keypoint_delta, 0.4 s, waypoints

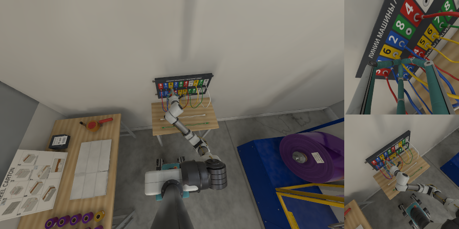R -6 852 654, -12 45 89, 6 89 -44, 2, tips 0 -9 199, 7 1 197, -7 1 196. Base. Camera 1137, 0 89 45, 100 0 0

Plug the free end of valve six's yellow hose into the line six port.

R501527497498437517497456523t500500501i481492491m518493492 B500500500
